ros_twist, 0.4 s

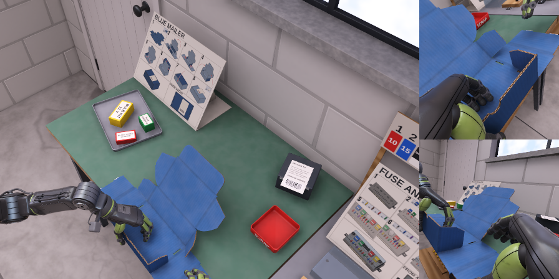R 434 -221 909, 10 73 -67, 73 40 55, 78, tips 15 0 125, 21 93 126, 4 93 125, -13 94 122, -27 93 108. L 427 14 870, -15 -22 -96, -87 50 2, 54, tips 15 -10 124, 21 -78 125, 4 -79 124, -12 -73 120, -28 -76 109. Base. Camera 236 -542 2012, 43 47 -77, 74 -67 0

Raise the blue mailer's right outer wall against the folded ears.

right_twist: {linear: {x: 0.014, y: -0.040, z: -0.047}, angular: {x: 0.12, y: -0.43, z: 0.36}}
right_gripper: {position: 0.091}
right_thumb: {thumb_x: 0.000, thumb_y: -0.014, thumb_z: 0.000}
right_index: {index_x: 0.000, index_y: 0.017, index_z: 0.000}
right_middle: {middle_x: 0.000, middle_y: 0.013, middle_z: 0.000}
right_ring: {ring_x: 0.000, ring_y: 0.017, ring_z: 0.000}
right_little: {little_x: 0.001, little_y: 0.011, little_z: -0.003}
left_twist: {linear: {x: 0.000, y: 0.000, z: 0.000}, angular: {x: 0.00, y: 0.00, z: 0.00}}
left_gripper: {position: 0.053}
left_thumb: {thumb_x: 0.000, thumb_y: 0.000, thumb_z: 0.000}
left_index: {index_x: 0.000, index_y: 0.000, index_z: 0.000}
left_middle: {middle_x: 0.000, middle_y: 0.000, middle_z: 0.000}
left_ring: {ring_x: 0.000, ring_y: 0.000, ring_z: 0.000}
left_little: {little_x: 0.000, little_y: 0.000, little_z: 0.000}
cmd_vel: {linear: {x: 0.000, y: 0.000}, angular: {z: 0.000}}
